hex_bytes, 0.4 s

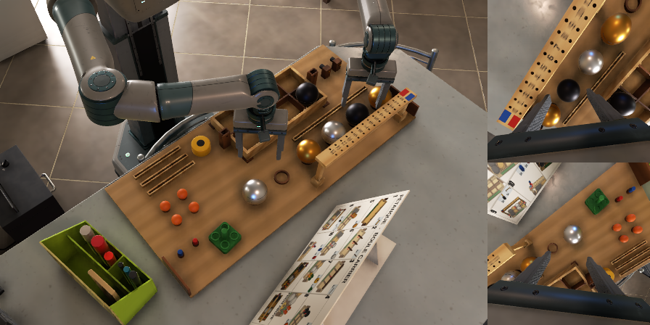R 40 1110 716, 1 100 -1, -100 1 8, 90. L 349 1170 934, 0 100 0, -100 0 9, 90. Base. Camera 2181, 0 85 53, 100 0 0

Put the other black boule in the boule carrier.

B089577B68008008004B88008008008008008004B0800800800
